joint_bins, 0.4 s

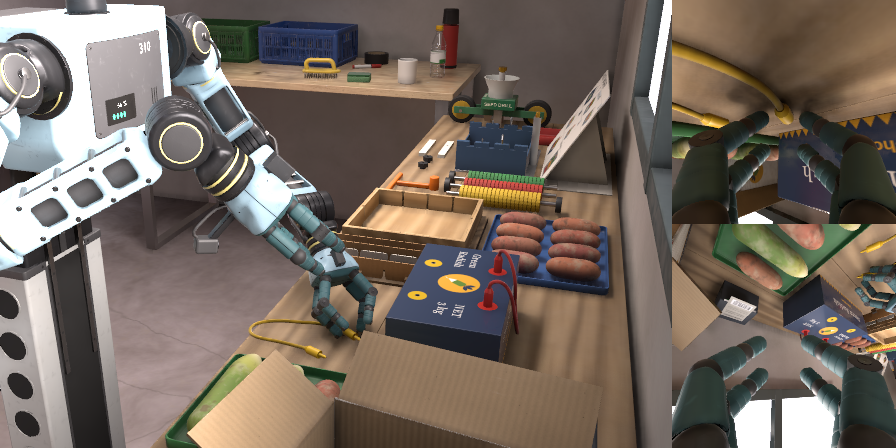R joints 21 57 -10 119 -107 71 84, 519 -231 287, 54 46 -71, -65 76 0, 32, tips 18 -24 131, 19 24 131, -19 24 131, -19 -24 131. L joints 12 32 -47 102 -149 39 90, 478 43 31, 52 -53 -67, 71 70 0, 27, tips 19 22 131, 19 -22 131, -19 -22 131, -19 22 131. Torso joints 766. Base. Camera 801 -989 635, -30 88 -37, 95 32 0

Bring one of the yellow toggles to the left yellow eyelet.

129 128 127 127 128 128 128 73 128 128 128 128 128 128 128 128 128 128 128 128 128 127 128 127 129 128 127 64 128 128 128 128 128 128 128 128 128 128 128 128 128 128 128 128
